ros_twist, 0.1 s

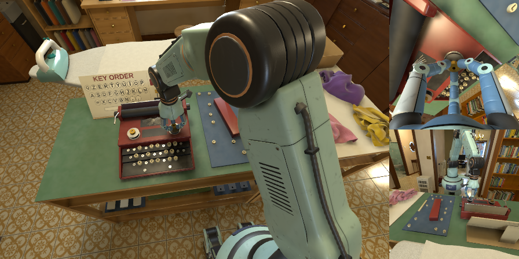R 464 227 931, 0 0 -100, -99 -11 0, 16, tips 0 -16 146, 14 8 146, -14 8 146. Base. Head -8 56. Camera 43 200 1515, 55 -8 -83, -14 -99 0

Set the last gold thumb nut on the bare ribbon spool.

twist: {linear: {x: 0.000, y: -0.003, z: -0.006}, angular: {x: -0.06, y: 0.01, z: -1.26}}
gripper: {position: 0.000}
thumb: {thumb_x: 0.000, thumb_y: 0.000, thumb_z: 0.000}
index: {index_x: 0.000, index_y: 0.000, index_z: 0.000}
middle: {middle_x: 0.000, middle_y: 0.000, middle_z: 0.000}
cmd_vel: {linear: {x: 0.000, y: 0.000}, angular: {z: 0.00}}
head: {pan: 0.00, tilt: 0.00}
